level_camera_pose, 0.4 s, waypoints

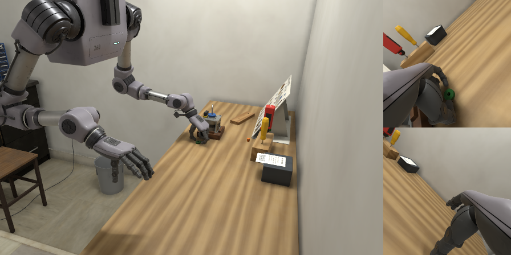R -163 481 706, 31 93 -18, 93 -34 -17, 96, tips 15 -12 123, 26 105 124, 5 106 125, -16 106 122, -40 102 103. L 56 655 1271, 0 100 -1, -83 0 55, 19, tips 16 -23 108, 23 -71 110, 5 -43 75, -11 -40 67, -27 -37 60. Base. Camera 658, 1 41 91, 100 -3 0
R459620426531593482593466483096t500500500i500500500m500500500r500500500l500500500 L514664568500600499417500555019t500500500i500500500m500500500r500500500l500500500 B500500500

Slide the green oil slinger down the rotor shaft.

L514665568i500501500
